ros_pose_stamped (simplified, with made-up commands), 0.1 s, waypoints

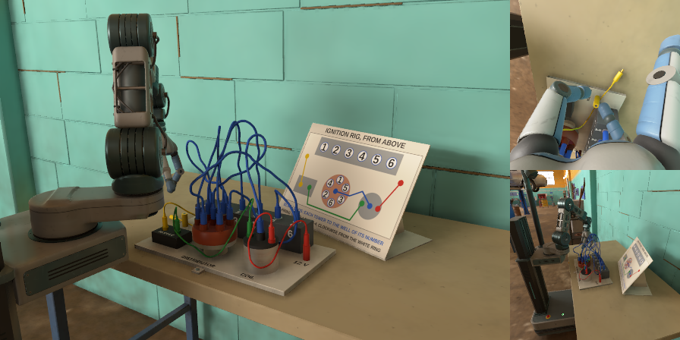R 403 82 105, -7 -15 -99, 89 -45 1, 25, tips 0 -22 157, 124 0 138, 0 22 158, -124 0 138. Base. Camera -455 -994 529, 73 62 -27, 64 -77 -2
pose: {position: {x: 0.4032, y: 0.0821, z: 0.1048}, orientation: {x: 0.850, y: 0.521, z: -0.068, w: 0.046}}
gripper: {position: 0.0254}
thumb: {thumb_x: 0.0000, thumb_y: -0.0222, thumb_z: 0.1573}
index: {index_x: 0.1242, index_y: 0.0000, index_z: 0.1380}
middle: {middle_x: 0.0000, middle_y: 0.0223, middle_z: 0.1577}
ring: {ring_x: -0.1239, ring_y: 0.0000, ring_z: 0.1382}
base: {forward: 0.0000, left: 0.0000, turn_left: 0.000}

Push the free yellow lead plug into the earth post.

pose: {position: {x: 0.4423, y: 0.0958, z: 0.0661}, orientation: {x: 0.885, y: 0.466, z: -0.004, w: 0.004}}
gripper: {position: 0.0244}
thumb: {thumb_x: 0.0000, thumb_y: -0.0213, thumb_z: 0.1573}
index: {index_x: 0.1241, index_y: 0.0000, index_z: 0.1381}
middle: {middle_x: 0.0000, middle_y: 0.0222, middle_z: 0.1577}
ring: {ring_x: -0.1237, ring_y: 0.0000, ring_z: 0.1389}
base: {forward: 0.0002, left: 0.0000, turn_left: 0.000}
